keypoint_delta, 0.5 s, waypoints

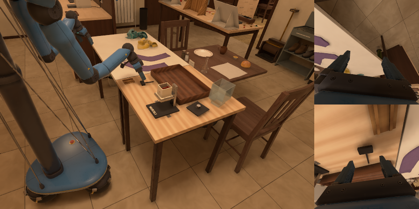R -64 683 1164, 40 91 14, -34 1 94, 74. L -518 575 1451, 17 91 38, -91 0 41, 94. Base. Camera 1555, 4 63 78, 100 -6 0

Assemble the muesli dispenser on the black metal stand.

R500554500501500501501499501 L500500500
